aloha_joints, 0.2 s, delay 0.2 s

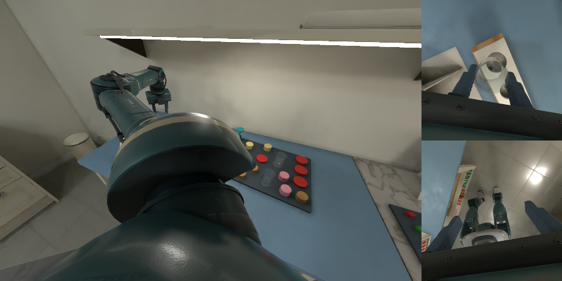R joints 129 41 -92 116 -54 97 -103, 327 -131 403, 0 0 -100, 0 -100 0, 110. L joints 80 124 -91 54 -90 74 -142, -38 836 213, -10 24 -96, 96 28 -3, 51. Torso joints 482. Base. Head 75 39. Camera 51 83 571, 20 76 -62, 97 -25 0
[1.392, 2.157, -1.591, 0.950, -1.578, 1.299, -2.476, 0.46, 2.245, 0.710, -1.614, 2.021, -0.935, 1.698, -1.798, 1.00, 0.482, 0.000, 0.000, 0.000, 1.316, 0.674]

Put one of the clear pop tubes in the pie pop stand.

[1.431, 2.087, -1.650, 0.846, -1.564, 1.268, -2.511, 0.41, 2.245, 0.709, -1.614, 2.021, -0.935, 1.698, -1.798, 1.00, 0.482, 0.000, 0.000, 0.000, 1.314, 0.674]
